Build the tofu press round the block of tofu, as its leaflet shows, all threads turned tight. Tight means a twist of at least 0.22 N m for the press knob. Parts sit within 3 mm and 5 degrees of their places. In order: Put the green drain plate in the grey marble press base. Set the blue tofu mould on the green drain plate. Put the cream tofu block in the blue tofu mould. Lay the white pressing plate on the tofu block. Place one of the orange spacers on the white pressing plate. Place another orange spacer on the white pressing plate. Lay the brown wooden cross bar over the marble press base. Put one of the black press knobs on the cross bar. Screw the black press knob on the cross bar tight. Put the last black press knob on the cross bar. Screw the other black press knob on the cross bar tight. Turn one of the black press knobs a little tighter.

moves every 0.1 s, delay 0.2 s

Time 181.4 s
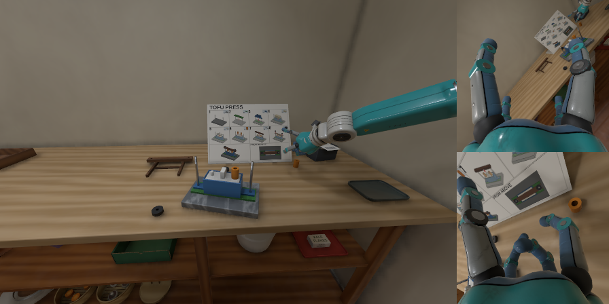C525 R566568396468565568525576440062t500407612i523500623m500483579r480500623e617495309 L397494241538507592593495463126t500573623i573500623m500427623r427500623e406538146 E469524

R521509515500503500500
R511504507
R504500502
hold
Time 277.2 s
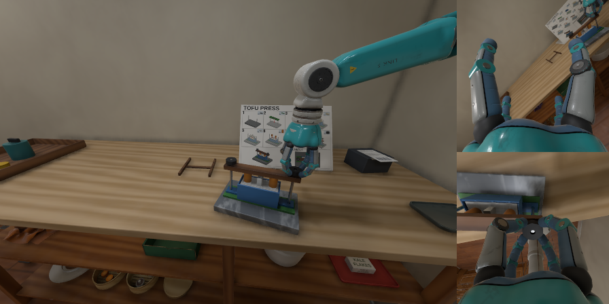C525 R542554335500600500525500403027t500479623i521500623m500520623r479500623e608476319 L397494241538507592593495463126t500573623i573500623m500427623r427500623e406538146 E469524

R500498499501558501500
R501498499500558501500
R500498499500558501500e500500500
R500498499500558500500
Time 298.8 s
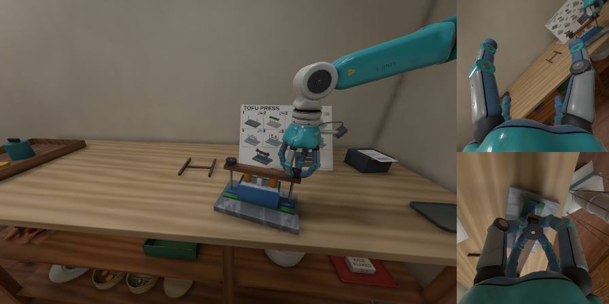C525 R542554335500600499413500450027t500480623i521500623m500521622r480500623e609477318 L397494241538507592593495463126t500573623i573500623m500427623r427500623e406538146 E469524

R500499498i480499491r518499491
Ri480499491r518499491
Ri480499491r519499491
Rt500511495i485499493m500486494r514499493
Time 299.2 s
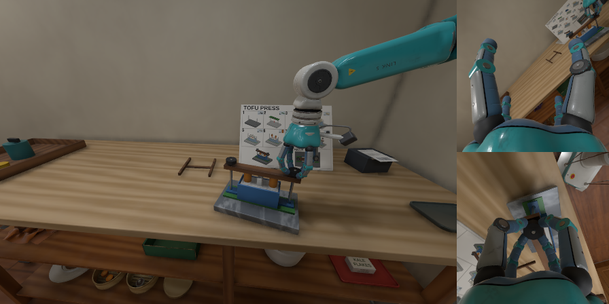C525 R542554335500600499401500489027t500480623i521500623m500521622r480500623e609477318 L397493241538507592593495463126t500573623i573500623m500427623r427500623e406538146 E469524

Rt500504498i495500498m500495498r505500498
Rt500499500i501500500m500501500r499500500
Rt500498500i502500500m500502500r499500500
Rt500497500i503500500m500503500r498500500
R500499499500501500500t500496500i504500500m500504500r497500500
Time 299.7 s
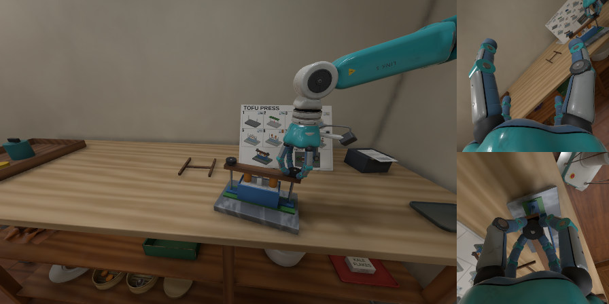C525 R542554335500600499401500489032t500477624i523500623m500523623r478500624e609477318 L397493241538507592593495463126t500573623i573500623m500427623r427500623e406538146 E469524

Rt500494499i506500500m500505500r493500499
Ri504500500
Rr496500500
Rt500499500i501500500m500502500
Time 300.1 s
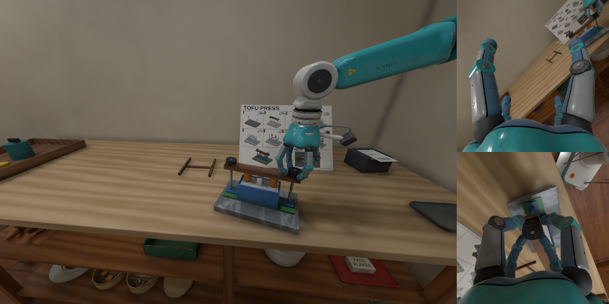C525 R542554335500600499400500490041t500472623i528500623m500527623r473500623e609477318 L397493241538507592593495463126t500573623i573500623m500427623r427500623e406538146 E469524

hold
hold
R500486500500498500500
R499475500500492500500
R494477502500478500500
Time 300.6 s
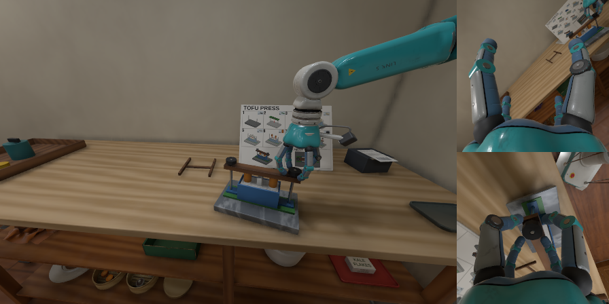C525 R542552335500600499401500489044t500471623i528500623m500529623r471500623e609476318 L397493241538507592593495463126t500573623i573500623m500427623r427500623e406538146 E469524

R487484504500464500500
R483490506500458500500
R483494507500457499500
R484496506500456499500
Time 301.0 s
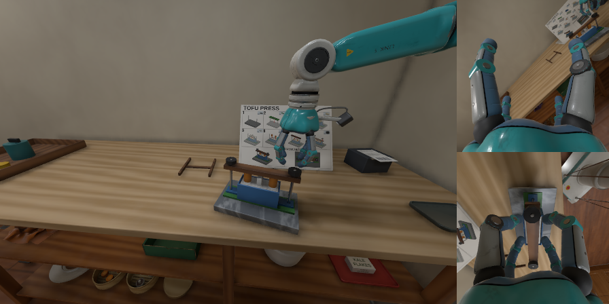C525 R537545337500600499416500445044t500471623i528500623m500529623r471500623e606475320 L397493241538507592593495463126t500573623i573500623m500427623r427500623e406538146 E469524

R485497505500455500500e487502508
R486498505500456500500e485500508
R486499505500456500500
R486499505500456500500
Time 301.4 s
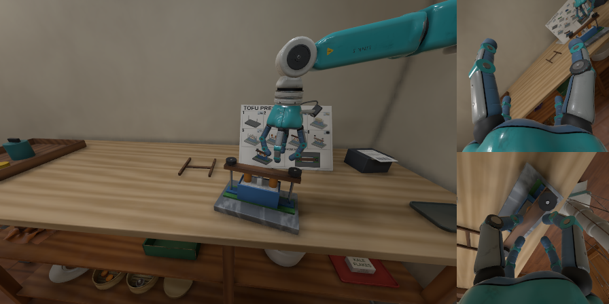C525 R530544340501600499468500405044t500471623i528500623m500529623r471500623e599477324 L397494241538507592593495463126t500573623i573500623m500427623r427500623e406538146 E469524

R487499505500456499500
R487500504500456500500
R486500504500456500500
R487500505500455500500
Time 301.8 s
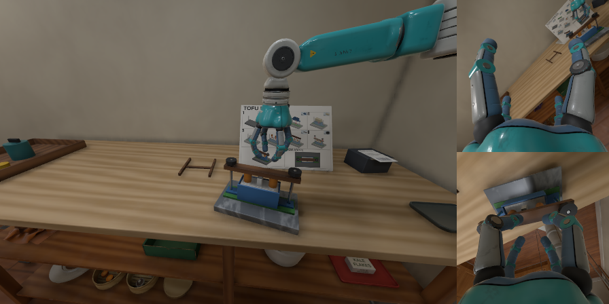C525 R524545342501600500534499406044t500471623i528500623m500529623r471500623e594479327 L397494241538507592593495463126t500573623i573500623m500427623r427500623e406538146 E469524

R487500504500456500500
R487500504500456500500
R487500505500455500500
R486501505500455500500
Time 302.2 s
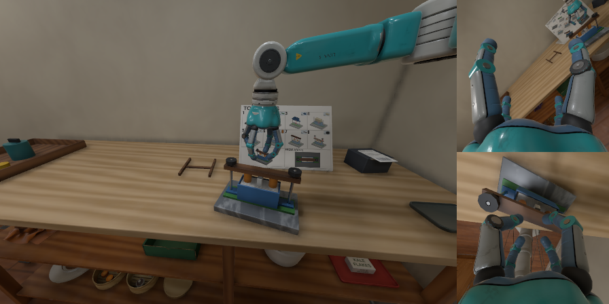C525 R518545344501600500585500447044t500471623i528500623m500529623r471500623e588480329 L397494241538507592593495463126t500573623i573500623m500427623r427500623e406538146 E469524

R486501505500456500500
R486501504500456500500
R486501504500456500500
R485501505501456500500e483500504
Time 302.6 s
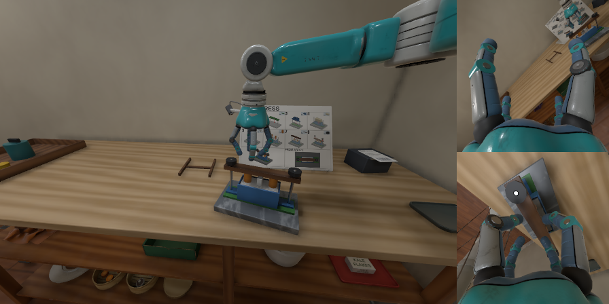C525 R512546346500600500599500512044t500471623i528500623m500529623r471500623e582482330 L397494241538507592593495463126t500573623i573500623m500427623r427500623e406538146 E469524

R484501506500456500500e482498504
R483501506500457500500
R483502506500460500500
R486502505500468500500
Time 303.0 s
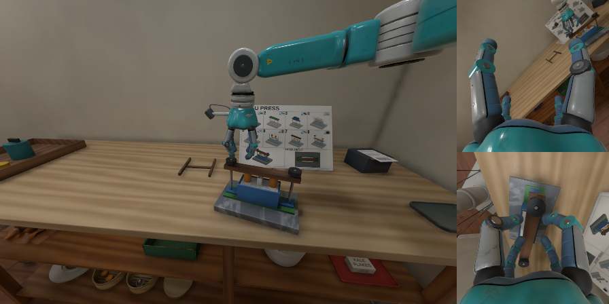C525 R505547349500600500571500571044t500471623i528500623m500529623r471500623e575481332 L397493241538507592593495463126t500573623i573500623m500427623r427500623e406538146 E469524

R489501503500477500500
R494500501500488500500
R499499500
hold
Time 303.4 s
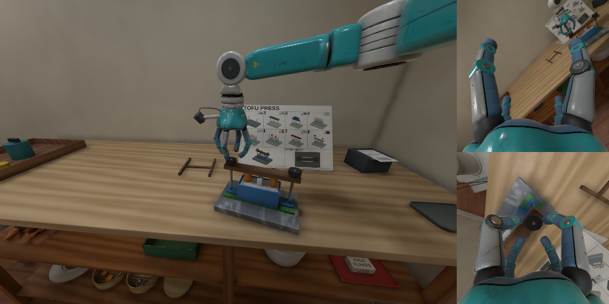C525 R500548351500600500541500591044t500471623i528500623m500529623r471500623e569482332 L397493241538507592593495463126t500573623i573500623m500427623r427500623e406538146 E469524

hold
hold
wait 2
R501505500
R501512500
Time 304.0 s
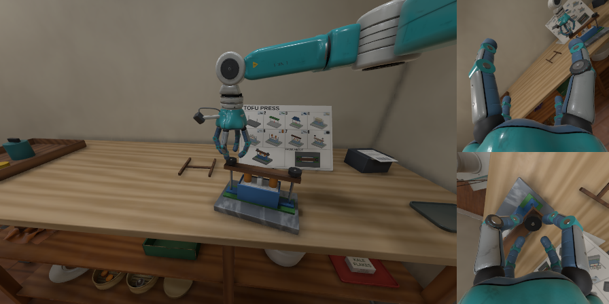C525 R500548351500600500541500591044t500471623i528500623m500529623r471500623e569482332 L397493241538507592593495463126t500573623i573500623m500427623r427500623e406538146 E469524

R501514500
R501512500
R500507500
hold
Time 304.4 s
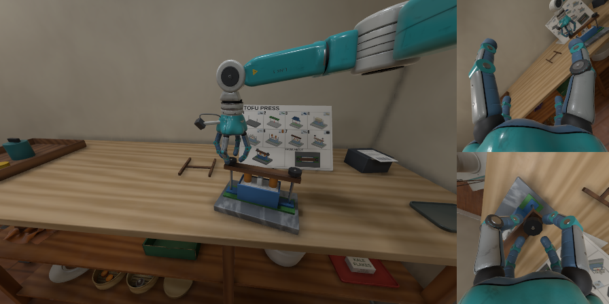C525 R500553351500600500542500591044t500471623i528500623m500529623r471500623e569485332 L397493241538507592593495463126t500573623i573500623m500427623r427500623e406538146 E469524

hold
R501498499
Rt500503500i496500500m500497500r505500500
Rt500504500i495500500m500496500
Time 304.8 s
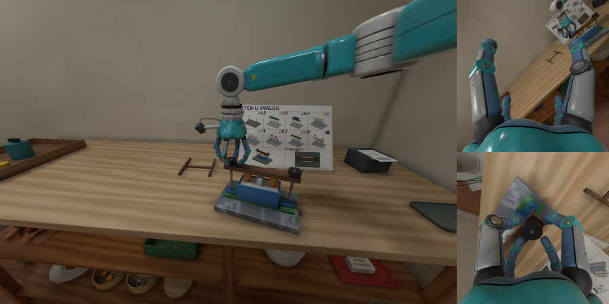C525 R500555351500600500542500591044t500471623i528500623m500529623r471500623e569486332 L397493241538507592593495463126t500573623i573500623m500427623r427500623e406538146 E469524

R500499499500502500500t500504500i495500500r506500500
R500499499500505500500t500504501i495500500m500496501r506500500
R500499499500511500500t500504501i495500500m500496501r506500500
R501499500500529500500t500505500i495500500m500495500r506500500
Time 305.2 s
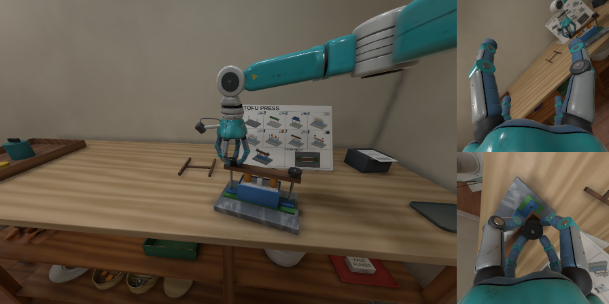C525 R500555351500600500545500589036t500476623i523500623m500525623r477500623e569486332 L397493241538507592593495463126t500573623i573500623m500427623r427500623e406538146 E469524

R501499500500548500500t500506500i500500499m500494500r501500500
R500499500500556501500t500501499i500500499m500494499r500500499
R500499500501557501500t500505497i492500497m500494497r507500497
R501499500500557500500t500510495i484500494m500488494r517500493
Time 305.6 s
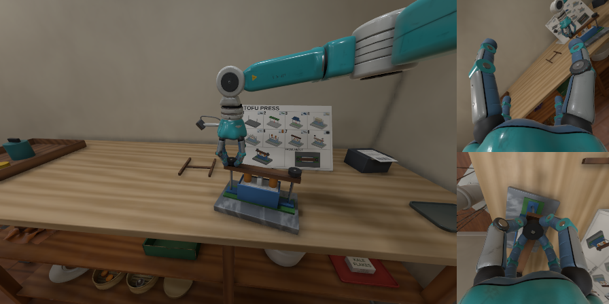C525 R500555351500600500588500547029t500478624i523500623m500521624r478500624e569487332 L397493241538507592593495463126t500573623i573500623m500427623r427500623e406538146 E469524

R500498500500557500500t500512495i484500494m500487494r519500492
R500498500501558500500t500513494i484500493m500484492r518500491
R501498500501558500500t500514494i482500492m500483492r521500490
R501498500500558501500t500515493i480500490m500481490r522500488
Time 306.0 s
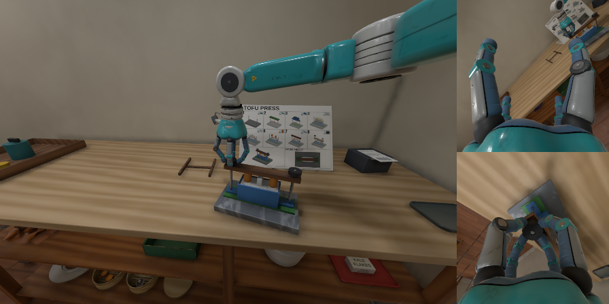C525 R500555351500600500589500454028t500479623i521500623m500520623r480500623e569488332 L397493241538507592593495463126t500573623i573500623m500427623r427500623e406538146 E469524

R501498500500559501500r522500489
R501498500500559500500
R501498500500559500500
R501498500501559500500
